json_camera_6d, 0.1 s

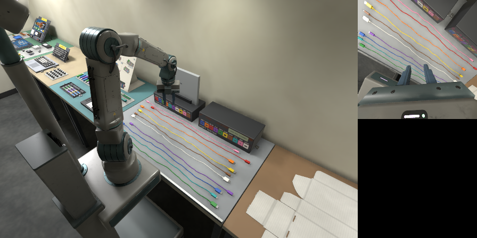R -51 -88 1047, 1 76 65, 100 0 -2, 33. Base. Camera 890, -1 -75 -66
{"arm": {"position": [-0.051, -0.088, 1.047], "rotation": [0.016, -0.650, 0.760, 1.000, 0.003, -0.018], "gripper": 0.033}, "base": [0.000, 0.000, 0.000]}

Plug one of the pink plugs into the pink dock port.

{"arm": {"position": [-0.074, -0.106, 1.095], "rotation": [-0.089, -0.652, 0.753, 0.996, -0.061, 0.065], "gripper": 0.033}, "base": [0.000, 0.000, 0.000]}
